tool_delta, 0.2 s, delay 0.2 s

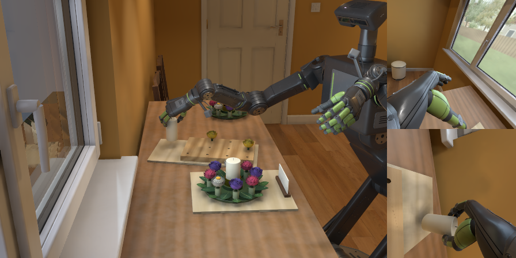R -99 623 1704, -27 77 58, -90 1 -43, 44, tips 15 18 124, 24 77 125, 6 76 125, -10 41 57, -21 41 51. L 344 397 1118, -84 53 7, 12 6 99, 96, tips 15 12 123, 21 -106 124, 4 -106 125, -13 -107 122, -28 -104 102. Base. Camera 1585, 0 36 93, 100 1 0

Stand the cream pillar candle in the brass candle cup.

R447455481501500502485t501517497i499492499m500494499r500502499l500500500 L500500500500500500500
